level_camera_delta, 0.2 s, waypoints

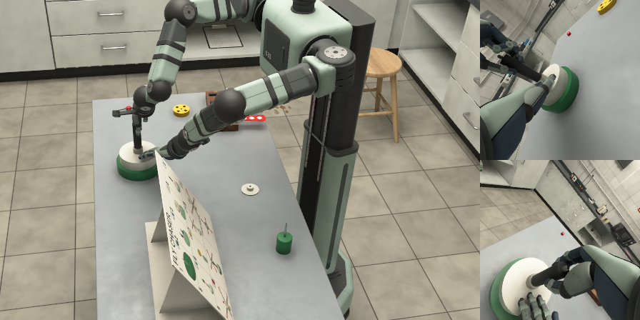R -274 1142 1610, -6 100 -2, -20 1 98, 18, tips 14 23 104, 20 55 106, 6 52 105, -9 36 47. L -184 1243 1543, -5 100 2, 81 5 -58, 25, tips 47 -87 62, 23 -120 81, 3 -128 86, -15 -122 82. Base. Camera 1292, 2 61 79, 100 -4 0

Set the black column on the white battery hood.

R502500498500499499504t500497500i500503500m500503500r500499500 L504508497497499495485t500500500i500500500m500517515r500501501 B500500500
